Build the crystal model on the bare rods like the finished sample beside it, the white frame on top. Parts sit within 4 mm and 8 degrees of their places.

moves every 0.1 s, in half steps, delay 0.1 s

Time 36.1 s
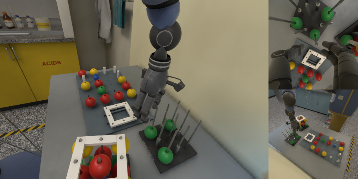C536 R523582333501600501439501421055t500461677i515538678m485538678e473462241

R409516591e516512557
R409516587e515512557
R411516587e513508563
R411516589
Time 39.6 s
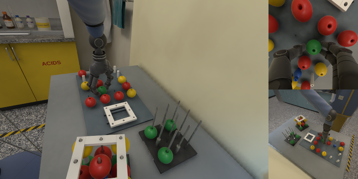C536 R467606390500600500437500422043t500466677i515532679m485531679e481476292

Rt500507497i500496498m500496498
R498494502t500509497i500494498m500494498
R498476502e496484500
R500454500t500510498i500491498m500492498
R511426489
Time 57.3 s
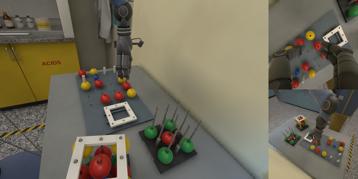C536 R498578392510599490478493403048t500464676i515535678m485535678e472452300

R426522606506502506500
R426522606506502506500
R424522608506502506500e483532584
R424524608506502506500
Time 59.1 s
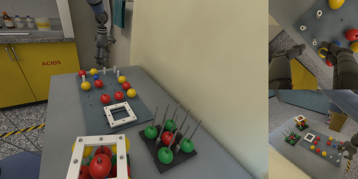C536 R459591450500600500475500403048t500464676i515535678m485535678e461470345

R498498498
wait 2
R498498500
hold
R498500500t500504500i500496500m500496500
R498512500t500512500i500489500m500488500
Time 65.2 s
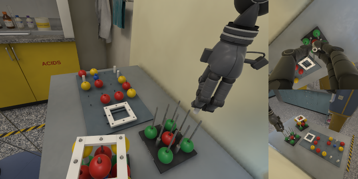C536 R561559318499600501472501404001t500487676i515511678m485508678e472451254

R511498483
R502498494
hold
hold
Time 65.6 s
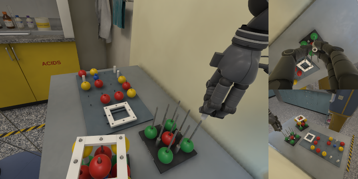C536 R564559314500600500472500404001t500487676i515511678m485508678e472452253

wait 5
R494496502
hold
hold
hold
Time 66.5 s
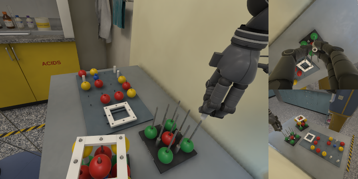C536 R564559315500600500472500404001t500487676i515511678m485508678e472452253

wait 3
R496506500498500500500
R496516500
R496522500
R498524500
R498536500
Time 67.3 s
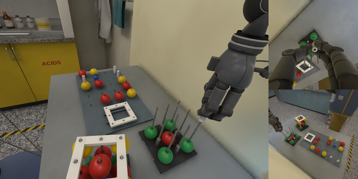C536 R563562314500600499472499404001t500487676i515511678m485508678e473453254

R496552502
R496568502
R498576500500500500500
R498576500
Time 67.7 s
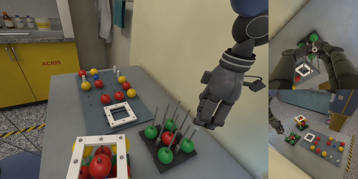C536 R563573315499600499472499404001t500487676i515511678m485508678e475459253

R496568500
R496552500
R496534500
R496516502
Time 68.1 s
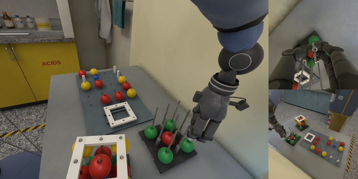C536 R563587314499600499472499404001t500487676i515511678m485508678e478468253

hold
hold
hold
hold
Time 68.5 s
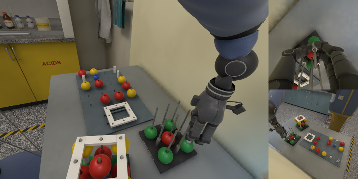C536 R563591314499600499472499404000t500487676i515511678m485508678e478469253

hold
R498494500t500501499i500500499m500501499
R498492500t500494500i500506500m500509500
R496488502t500490500i500510500m500513500
R496468502t500490501i500510500m500513501
R496444502t500494500
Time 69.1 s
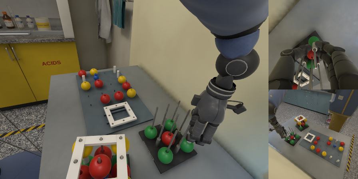C536 R563590314499600499472499404007t500484676i515514678m485513677e478469253

R496414500m500503500
R492396503i500501500
R479388516500504500500
R458400531498508500500
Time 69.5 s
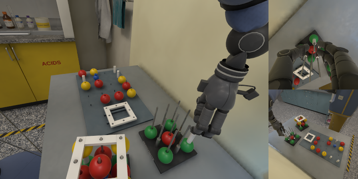C536 R563575314500600500472500404024t500476676i515523678m485522678e475460252

R428436554498514502500
R405470574500518502500
R394492583500522500500
R392498585500524500500e493476515
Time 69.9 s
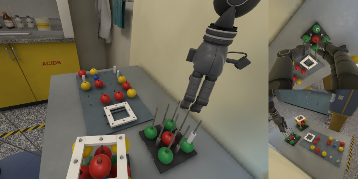C536 R550560325500600499463500407024t500476676i515523678m485522678e472453250

R390506585500524502500e494474525
R388508587500522502500e502492526
R388516585500522502500e510512525
R392522583502522502500e512518529
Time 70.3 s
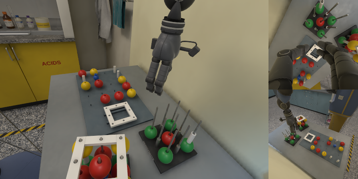C536 R528561342501600499448499414024t500476676i515523678m485522678e471448253

R394528583502522502500e513520535
R394530583502522502500
R394532583500522502500
R394532583500522502500
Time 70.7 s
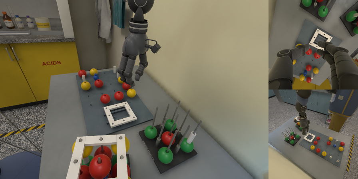C536 R506567359501600499435500424024t500476676i515523678m485522678e473450260

R394534581500522502500e515524561
R394534581502522502500e511522567
R396532580502522500500
R394532581502522500500
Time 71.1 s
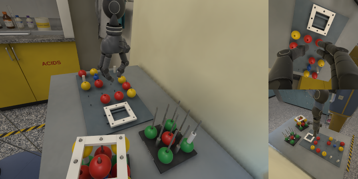C536 R484574376500600499424500436024t500476676i515523678m485522678e475454274

R394532583502520500500
R396534580500520502500e503530588
R396532580500522502500e497530594
R394532581500522500500e494532597
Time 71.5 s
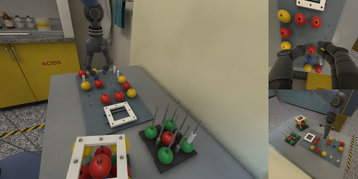C536 R465580391501600500416501446024t500476676i515523678m485522678e476460292

R398530578502520500500e489532595
R405528574502520500500e481514592
R426522558502516502500e474490576
R449514538500510502500e480490552
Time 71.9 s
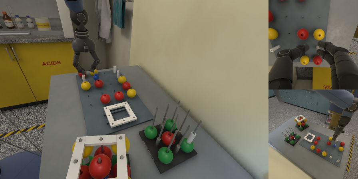C536 R442588410501600500407500462024t500476676i515523678m485522678e473464314

R472506520500506500500
R487502509
R494500502
hold
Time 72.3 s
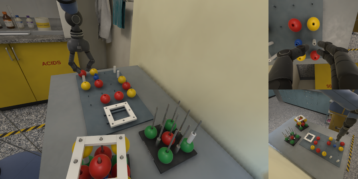C536 R435590415500600500405500467024t500476676i515523678m485522678e470463322

hold
hold
R498498502
hold
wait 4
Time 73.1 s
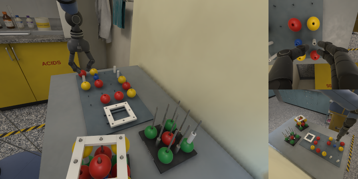C536 R435591415500600500406500467024t500476676i515523678m485522678e470463322

R498498500
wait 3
R498516500
R498534500
R498548500
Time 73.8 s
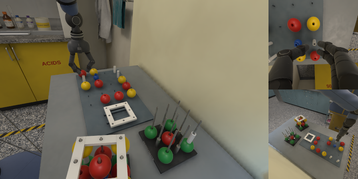C536 R435592415500600500406500467024t500476676i515523678m485522678e470464322

R498550502502500500500
R498542500
R498530500
R496514500
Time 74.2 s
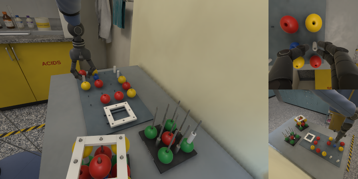C536 R435603415500600500406500467024t500476676i515523678m485522678e472471323

hold
hold
R498498502t500503500i500496500m500496500
Rt500504500i500495500m500495500
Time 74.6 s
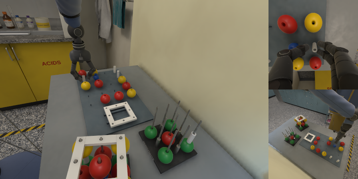C536 R435604415500600501406500467024t500476676i515523678m485522678e472472324

Rt500504500i500495500
Rt500504500i500495500m500495500
Rt500504500i500495500m500495500
Rt500504500i500495500m500495500
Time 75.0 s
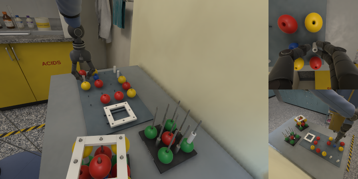C536 R435604415500600501406500467013t500481676i515517678m485517678e472473324

Rt500504500i500495500m500495500
Rt500504500i500495500m500495500
Rt500504500i500495500m500495500
Rt500499500i500498500m500498500
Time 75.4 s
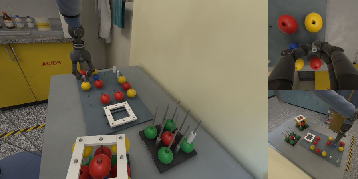C536 R435604415500600501406500467005t500485676i515512678m485512678e472473324

Rt500502499i500498499m500498499
Rt500504498i500497498m500496498
R498496500t500505498
R498478500t500506498i500497498m500496498e496484498
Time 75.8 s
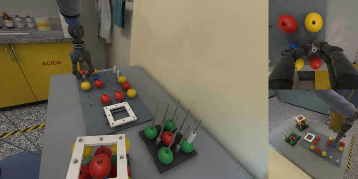C536 R435604415500600501406500467002t500485676i515509678m485511678e472472324

R500458500i500497499e495470490
R507430491500502500500e496456474
R520416476498504500500e500450454
R550422452500506500500e508452425
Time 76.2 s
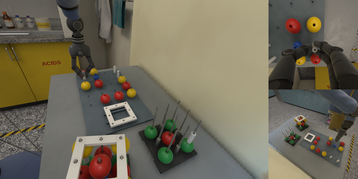C536 R436594414500600501405500468001t500487676i515509678m485511678e471466321

R577442430500508500500
R592458414498510500500
R593466412498510500500
R592470415498510500500e512486393
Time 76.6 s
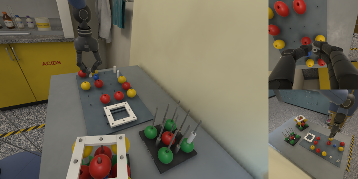C536 R453582399500600501404500474001t500487676i515509678m485511678e474458302

R591470413498510500500e506486397
R592468415500512500500e502488400
R591468413500512500500e498488404
R591470413498510498500
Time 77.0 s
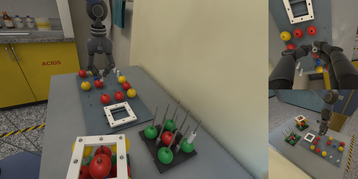C536 R470577382500600501402500480001t500487676i515509678m485511678e475455279

R594470414498510498500
R592470415498510498500
R592470415498510498500e490496427
R592468415500510498500e487494433
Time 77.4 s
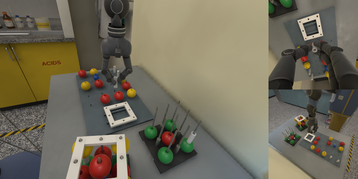C536 R493570361500600501401500489001t500487676i515509678m485511678e474453260

R592468415500510498500e487496439
R591468413498510500500e488498445
R592468415498510500500e490500455
R588470417498510498500e487488465
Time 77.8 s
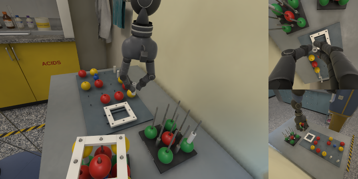C536 R513564343499600501400499496001t500487676i515509678m485511678e471452246

R582472421498510498500e482472479
R564476441498508498500e485474491
R543482461500506498500e494490494
R521488480e500502498
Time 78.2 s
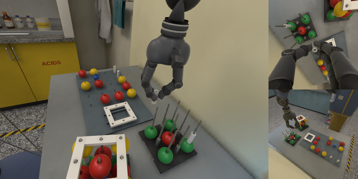C536 R529560328499600501400499503001t500487676i515509678m485511678e467447240

R507494491
R502496498
R500496500498500498500
hold
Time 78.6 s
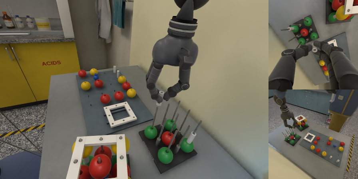C536 R532559325500600501400500503001t500487676i515509678m485511678e467447239

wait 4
R496496502
hold
hold
hold
R494506502
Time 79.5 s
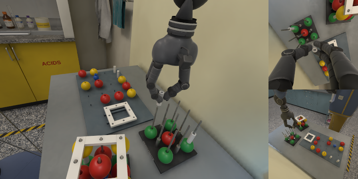C536 R531559325500600500400500503001t500487676i515509678m485511678e467447240

R492516503500502500500
R494522500
R496526500
R498538500
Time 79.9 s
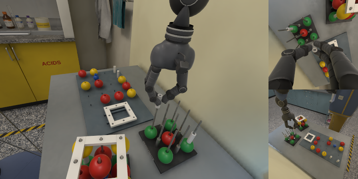C536 R531562326500600500400500504001t500487676i515509678m485511678e468448240

R498552500
R498568500e516536503
R498576500
R496576502
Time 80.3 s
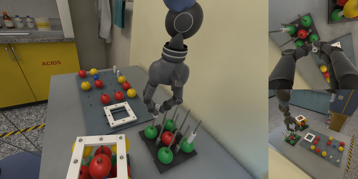C536 R531575325500600500400500504001t500487676i515509678m485511678e470454240

R496570502
R496554500
R496536500
R496518502
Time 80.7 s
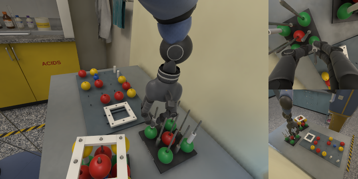C536 R531589325500600500400500504001t500487676i515509678m485511678e473462241

hold
hold
Rt500504499
R498494502t500500499i500501499m500500499
Rt500494500i500508500m500507500
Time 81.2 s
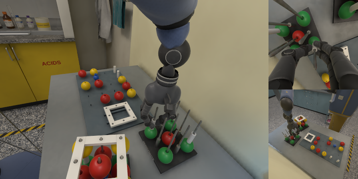C536 R531591325500600500400500504001t500486676i515509678m485511678e474464241

R496490500t500490500i500513500m500511500
R496470500t500491501i500513501m500511501
R496444500i500508501e492474501
R496416504m500503500e486460501
